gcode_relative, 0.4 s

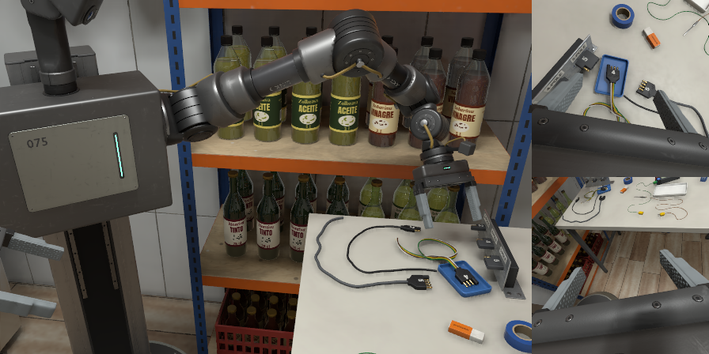R 438 -85 243, 14 85 -51, 98 -19 -5, 110. L 449 693 127, 63 -12 -77, -20 -98 0, 105. Camera 1065 -50 687, -80 39 -46, 44 90 -1

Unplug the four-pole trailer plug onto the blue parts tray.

T2 G91 G1 X-2.6 Y-0.8 Z5.2 A0.0 B-0.1 C0.1 S110.0
